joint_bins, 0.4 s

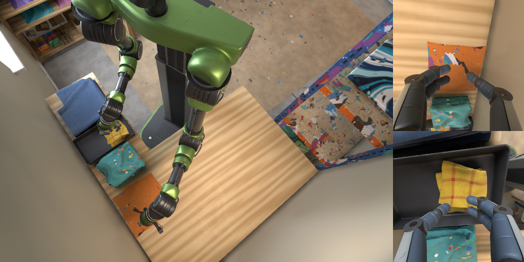R joints -21 -30 127 -29 -67 -133, 340 -180 84, 1 -1 -100, -93 37 -2, 30, tips 0 -24 145, 12 23 146, -12 23 146. L joints 12 10 106 25 -78 148, 598 269 187, 9 -4 -99, 91 -40 10, 30, tips 0 24 146, 12 -23 147, -12 -23 146. Torso joints 705. Base. Camera 484 355 1399, -29 -9 -95, -52 85 7

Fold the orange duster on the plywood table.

119 131 143 119 114 129 61 128 128 128 128 128 128 128 128 128 128 128 128 128 128 128 60 128 128 128 128 128 128 128 128 128 128 128 128 128
